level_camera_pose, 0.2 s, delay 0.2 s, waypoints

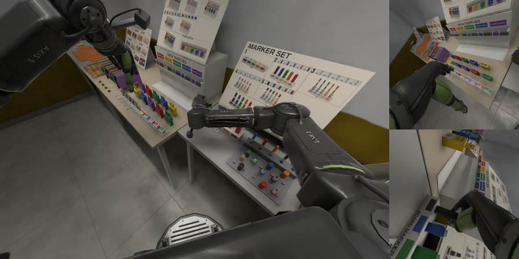R 70 432 539, 69 42 59, -64 -3 77, 7, tips 15 31 124, 16 61 126, 7 45 63, -10 42 56, -22 41 51. L -211 222 419, 0 100 0, 21 0 -98, 96, tips 15 12 123, 21 -106 124, 4 -106 125, -13 -107 122, -28 -104 102. Base. Camera 522, 0 75 66, 100 0 0
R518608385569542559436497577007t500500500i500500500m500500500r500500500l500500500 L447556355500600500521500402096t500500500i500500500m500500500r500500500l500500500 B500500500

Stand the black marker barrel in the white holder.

R517610385568544559436496577000t501511497i502488496l501499501
